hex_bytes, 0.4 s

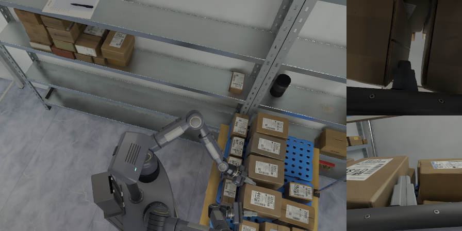R 489 1594 265, 100 -5 -6, -6 -1 -100, 0. L 502 1590 432, 85 34 -41, 42 6 91, 0. Base. Camera 2583, 2 87 49, 100 -2 0

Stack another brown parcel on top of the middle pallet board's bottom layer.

80B8438037F8804802FF384F7ED605800800800FFF800800800
